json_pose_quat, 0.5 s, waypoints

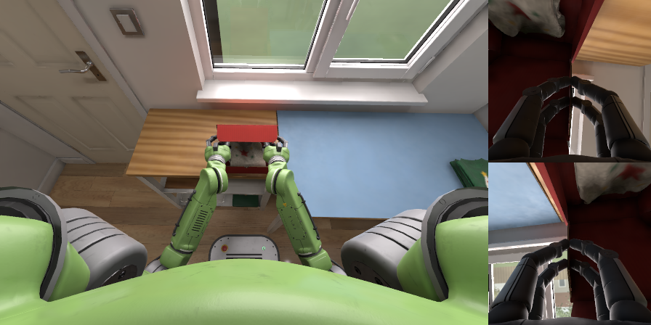R 516 -121 171, 89 -6 -45, 10 99 7, 0, tips 18 -6 146, 18 7 146, -18 6 146, -18 -9 146. L 520 98 171, 89 3 -45, -6 100 -6, 0, tips 19 7 146, 18 -6 146, -18 -5 145, -18 9 146. Base. Head 0 62. Camera 95 0 778, 47 0 -88, 0 -100 0
{"right": {"position": [0.516, -0.121, 0.171], "rotation": [0.525, 0.060, 0.849, 0.004], "gripper": 0.000, "thumb": [0.018, -0.006, 0.146], "index": [0.018, 0.007, 0.146], "middle": [-0.018, 0.006, 0.146], "ring": [-0.018, -0.009, 0.146]}, "left": {"position": [0.520, 0.098, 0.171], "rotation": [0.525, -0.042, 0.850, -0.010], "gripper": 0.000, "thumb": [0.019, 0.007, 0.146], "index": [0.018, -0.006, 0.146], "middle": [-0.018, -0.005, 0.145], "ring": [-0.018, 0.009, 0.146]}, "base": [0.000, 0.000, 0.000], "head": [0.000, 1.082]}

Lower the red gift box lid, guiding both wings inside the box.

{"right": {"position": [0.516, -0.121, 0.163], "rotation": [0.532, 0.060, 0.844, 0.004], "thumb": [0.018, -0.004, 0.145], "index": [0.018, 0.004, 0.145], "middle": [-0.018, -0.003, 0.142], "ring": [-0.018, 0.003, 0.141]}, "left": {"position": [0.520, 0.096, 0.165], "rotation": [0.532, -0.044, 0.846, -0.013], "thumb": [0.019, 0.004, 0.145], "index": [0.018, -0.001, 0.144], "middle": [-0.018, 0.003, 0.141], "ring": [-0.018, -0.003, 0.140]}}
